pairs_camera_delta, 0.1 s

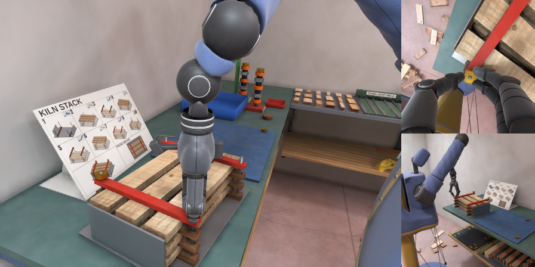R -14 155 557, -4 92 39, -1 -39 92, 16, tips 0 -19 175, 15 19 177, -15 20 177. Base. Camera 1372, 5 -92 -39

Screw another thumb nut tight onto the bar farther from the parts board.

position x=-1 y=+0 z=+0 rotation rx=-0.9 ry=+23.8 rz=+10.4 grip=-15 thumb thumb_x=+0 thumb_y=+16 thumb_z=-7 index index_x=+0 index_y=-15 index_z=-6 middle middle_x=+0 middle_y=-14 middle_z=-5 | base forward=+0 left=+0 turn_left=+0.0
